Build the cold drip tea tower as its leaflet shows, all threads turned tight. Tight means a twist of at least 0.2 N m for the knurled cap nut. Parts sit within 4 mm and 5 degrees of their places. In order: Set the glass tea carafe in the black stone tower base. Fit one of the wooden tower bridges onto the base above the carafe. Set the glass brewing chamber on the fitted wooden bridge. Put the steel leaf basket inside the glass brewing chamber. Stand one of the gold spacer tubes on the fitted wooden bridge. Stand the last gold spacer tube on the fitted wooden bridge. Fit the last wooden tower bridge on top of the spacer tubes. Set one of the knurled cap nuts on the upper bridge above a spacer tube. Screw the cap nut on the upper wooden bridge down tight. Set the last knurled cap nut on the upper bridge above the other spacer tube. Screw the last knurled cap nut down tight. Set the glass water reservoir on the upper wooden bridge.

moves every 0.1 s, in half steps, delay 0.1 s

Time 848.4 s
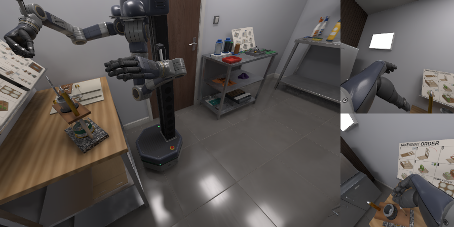C539 R352530398559564450431508428000t515542624i524550625m506550625r490541561l479540555e337530514 L450544365405526483506568573096t515512623i521394624m504394625r487393622l472396602e451596425

hold
hold
hold
hold
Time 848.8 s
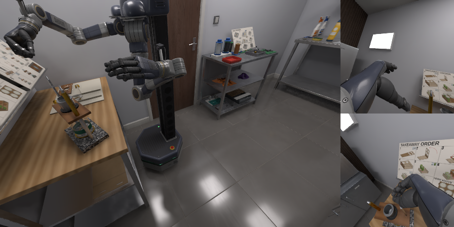C539 R352530398559564450431508428000t515542624i524550625m506550625r490541561l479540555e337530514 L450544365405526483506568573096t515512623i521394624m504394625r487393622l472396602e451596425

hold
hold
hold
hold
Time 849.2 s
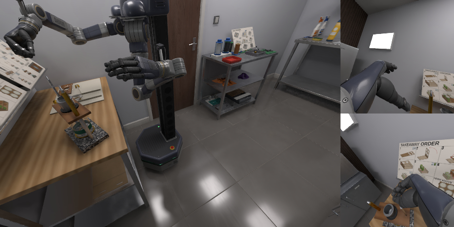C539 R352530398559564450431508428000t515542624i524550625m506550625r490541561l479540555e337530514 L450544365405526483506568573096t515512623i521394624m504394625r487393622l472396602e451596425

hold
hold
hold
hold
